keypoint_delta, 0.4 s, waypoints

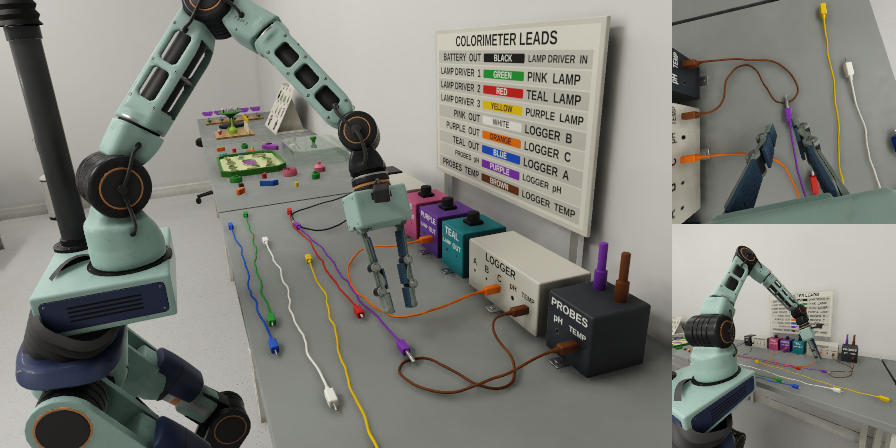R 71 407 767, 15 91 -39, -93 0 -37, 30. Base. Camera 1266, -2 33 94, 100 7 0

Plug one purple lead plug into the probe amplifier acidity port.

R506528475491499490487499502 B500500500
